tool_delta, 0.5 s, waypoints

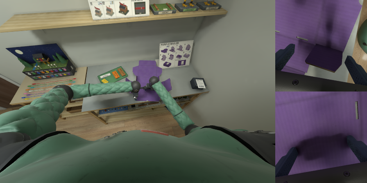R 147 872 546, 0 98 18, 100 0 2, 108. L -17 831 464, 1 98 18, -3 18 -98, 110. Base. Camera 888, 0 86 51, 100 0 0

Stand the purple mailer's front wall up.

R497499512498500500502 L498472477505500500494
